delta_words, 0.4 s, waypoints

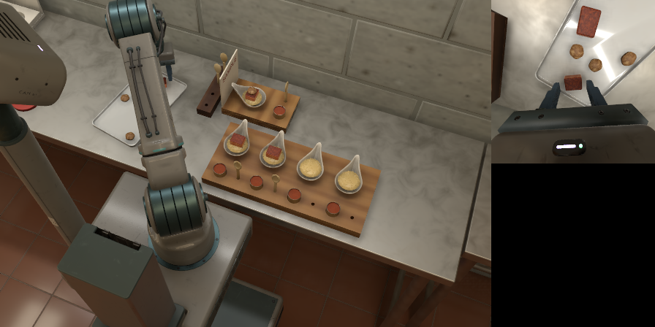R -276 1241 1089, 1 100 1, -99 1 -14, 52. Base. Camera 1279, -1 85 53, 100 1 0

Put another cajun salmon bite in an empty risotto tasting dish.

R down 14 near 1 B500500500
